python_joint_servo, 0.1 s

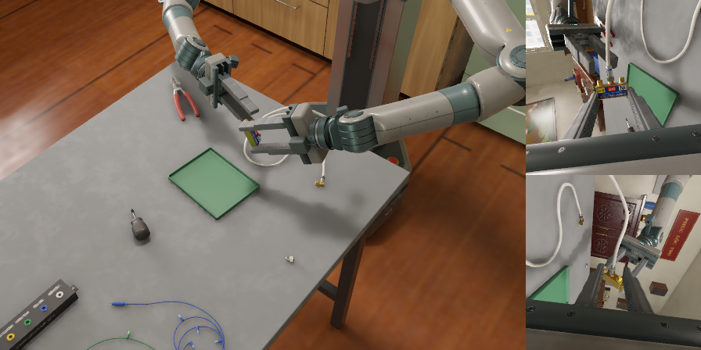R joints 48 23 -63 96 -73 24 -146, 619 150 136, 17 98 -8, -3 9 100, 36. L joints 80 60 -95 97 145 -33 16, 669 200 137, 30 -85 -44, -14 41 -90, 54. Torso joints 665. Camera 1288 821 1020, -48 -45 -76, -69 72 0
right.servo_j([0.838, 0.406, -1.092, 1.681, -1.273, 0.427, -2.552])
right.gripper.move(0.036)
left.servo_j([1.391, 1.043, -1.659, 1.692, 2.535, -0.568, 0.283])
left.gripper.move(0.054)
torso.move(0.665)

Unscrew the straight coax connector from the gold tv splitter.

right.servo_j([0.837, 0.404, -1.092, 1.680, -1.275, 0.424, -2.552])
left.servo_j([1.377, 1.043, -1.643, 1.692, 2.537, -0.568, 0.284])
left.gripper.move(0.044)
